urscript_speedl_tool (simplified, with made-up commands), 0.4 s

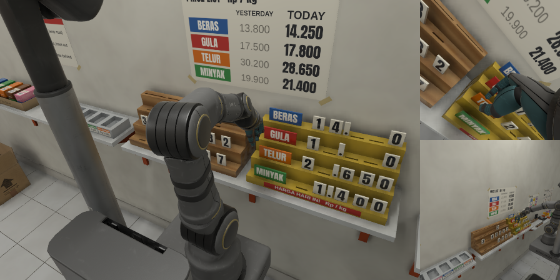R 90 561 776, 4 100 4, 57 -6 82, 7, tips 13 26 105, 13 53 106, 6 36 62. Base. Camera 1585, -5 57 82, 100 9 0

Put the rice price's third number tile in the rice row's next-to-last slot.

speedl(in_tool([0.228, 0.022, 0.009, 0.00, 0.00, 0.00]), a=5)
rq_move(234)
set_thumb([0.000, 0.000, 0.000])
set_index([0.000, 0.000, 0.000])
set_middle([0.000, 0.000, 0.000])
set_base([0.000, 0.000, 0.000])
